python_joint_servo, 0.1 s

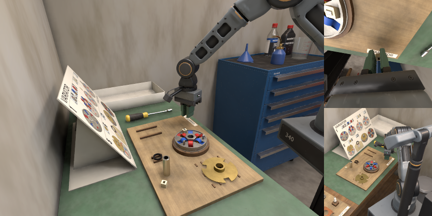R joints 30 38 97 0 44 -72, 480 -241 65, 0 0 -100, 67 -74 0, 13. Torso joints 531. Camera 632 417 403, -7 -90 -42, -99 10 -5
arm.servo_j([0.521, 0.669, 1.698, -0.001, 0.770, -1.252])
arm.gripper.move(0.013)
torso.move(0.531)

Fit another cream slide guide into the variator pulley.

arm.servo_j([0.482, 0.594, 1.751, -0.002, 0.793, -1.047])
arm.gripper.move(0.010)
